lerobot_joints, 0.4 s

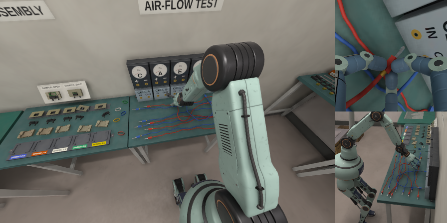R joints -3 35 112 10 -17 52, 599 28 51, 66 0 -75, 38 -86 34, 9, tips 0 -15 132, 8 4 132, -12 7 133. Torso joints 254. Base. Head -10 54. Camera 46 197 693, 58 -10 -81, -17 -98 0
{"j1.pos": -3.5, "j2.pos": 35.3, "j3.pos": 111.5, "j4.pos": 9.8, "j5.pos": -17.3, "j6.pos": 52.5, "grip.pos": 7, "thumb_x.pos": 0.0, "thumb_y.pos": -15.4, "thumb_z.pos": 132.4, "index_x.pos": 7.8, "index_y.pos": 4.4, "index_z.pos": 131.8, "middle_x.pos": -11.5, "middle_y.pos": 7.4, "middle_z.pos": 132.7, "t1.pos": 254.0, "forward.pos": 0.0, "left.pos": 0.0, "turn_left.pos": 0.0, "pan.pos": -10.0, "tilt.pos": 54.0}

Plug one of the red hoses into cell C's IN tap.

{"j1.pos": -3.5, "j2.pos": 37.5, "j3.pos": 108.6, "j4.pos": 10.1, "j5.pos": -18.1, "j6.pos": 52.7, "grip.pos": 0, "thumb_x.pos": 0.0, "thumb_y.pos": -9.4, "thumb_z.pos": 128.4, "index_x.pos": 8.8, "index_y.pos": 4.4, "index_z.pos": 131.8, "middle_x.pos": -4.5, "middle_y.pos": -0.7, "middle_z.pos": 125.7, "t1.pos": 254.0, "forward.pos": 0.1, "left.pos": 0.0, "turn_left.pos": 0.0, "pan.pos": -10.1, "tilt.pos": 53.9}
